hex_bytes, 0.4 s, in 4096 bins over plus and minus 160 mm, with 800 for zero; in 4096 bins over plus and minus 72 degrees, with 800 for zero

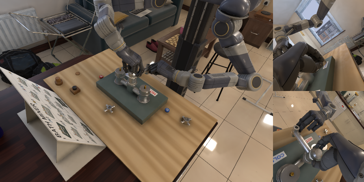R 20 538 627, 2 100 -1, 96 -2 -29, 41, tips 15 18 125, 23 74 126, 7 74 125, -10 41 65, -22 39 59. L 126 588 697, -60 70 39, 59 71 -39, 0, tips 15 -42 124, 24 -52 125, 6 -50 125, -10 -41 61, -22 -40 55. Base. Camera 713, 5 73 68, 100 -7 0

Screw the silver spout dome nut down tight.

7F280A7F98058115C59298008008008008008008008008008007F38078008008007FD8077F9800800800FEA800800800800800800800800800800800800800800800800800800
